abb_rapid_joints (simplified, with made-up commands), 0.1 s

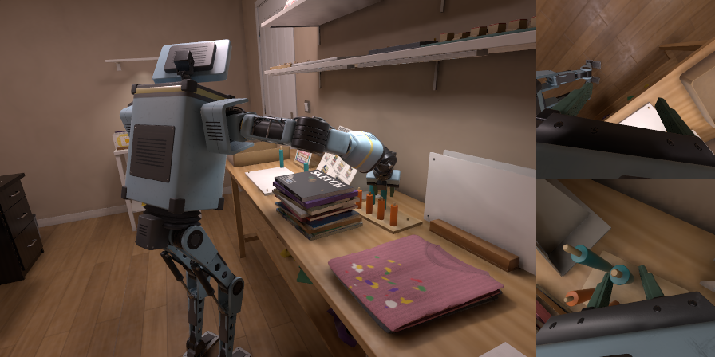R joints 112 103 -116 80 122 -40 -49, 363 -706 82, 57 9 -82, 13 -99 -1, 46. L joints 122 66 -82 127 105 -103 -28, 363 295 296, 2 2 -100, 100 -2 2, 110. Torso joints 465. Base. Camera -791 -989 535, 77 56 -31, 56 -82 -7
T_ROB_R: MoveAbsJ [111.9,102.7,-115.9,79.6,122.4,-40.0,-49.0], v10, fine, tool0;
T_ROB_R: g_MoveTo 45.9;
T_ROB_L: MoveAbsJ [122.3,66.1,-81.6,127.0,105.4,-103.3,-28.2], v10, fine, tool0;
T_ROB_L: g_MoveTo 110.0;
Set_torso [465.5];
Set_base [0.0,0.0,0.0];

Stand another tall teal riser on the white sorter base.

T_ROB_R: MoveAbsJ [111.9,102.6,-116.1,79.5,122.5,-39.9,-49.1], v10, fine, tool0;
